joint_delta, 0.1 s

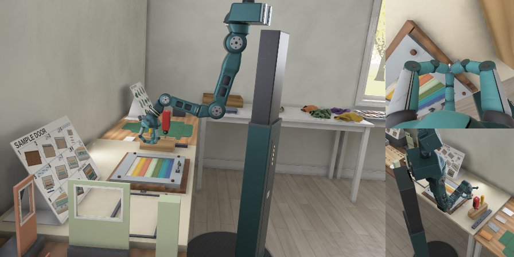R joints -27 5 99 12 -67 161, 420 198 875, 0 -1 -100, -71 -71 1, 5, tips 0 -10 136, 10 6 135, -9 5 136. Torso joints 778. Base. Camera -496 1590 1379, 43 -87 -24, -89 -45 7

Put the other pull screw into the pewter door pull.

R500500501500499500495t500502499i497498498m504497497 B499500500
